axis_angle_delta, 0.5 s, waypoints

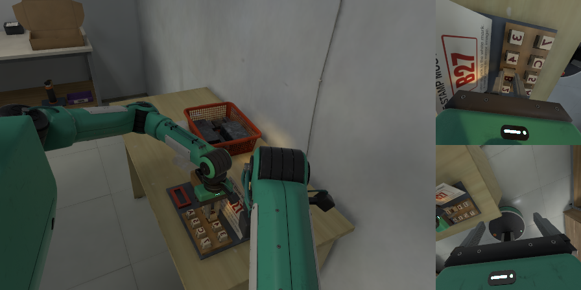R 552 -125 295, 0 0 -100, 0 -100 0, 110. L 543 188 54, -1 -1 -100, -97 -22 1, 21. Camera 374 -409 780, 23 78 -59, 97 -24 5

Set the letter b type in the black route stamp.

right position: 0.0 0.0 0.0; rotation: 0.27 -0.95 0.14 0.1
left position: 0.9 6.6 7.4; rotation: -0.77 -0.63 0.14 0.2; gripper: 0.0
